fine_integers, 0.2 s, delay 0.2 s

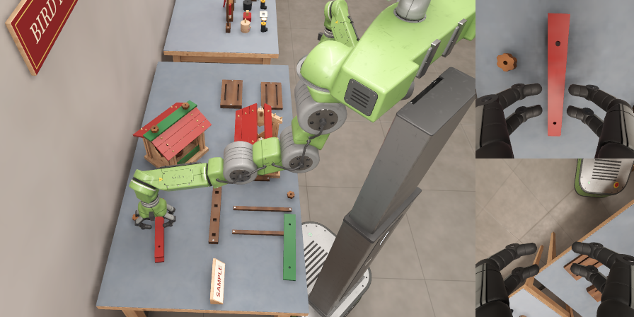R 472 -422 200, 0 0 -100, -10 99 0, 48, tips 18 -32 131, 18 32 131, -18 32 131, -18 -32 130. L 407 542 39, 0 -1 -100, -59 -81 1, 36, tips 18 26 130, 18 -26 131, -18 -26 131, -18 27 130. Base. Camera -270 803 1254, 45 -43 -78, -68 -73 1
47151,-42162,19991,1591,-31364,3,4790,1845,-3221,13054,1842,3168,13074,-1842,3166,13089,-1842,-3200,13029,40670,54210,3887,29808,-9644,52,3621,1842,2627,13036,1842,-2594,13066,-1842,-2636,13076,-1842,2658,13033,0,0,0

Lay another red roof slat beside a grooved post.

47122,-42200,19987,1590,-31362,-16,4804,1845,-3214,13055,1842,3237,13068,-1842,3244,13082,-1842,-3210,13021,40768,54127,3600,29832,-9792,50,3623,1842,2625,13038,1842,-2615,13074,-1842,-2658,13085,-1842,2670,13029,-1,1,1
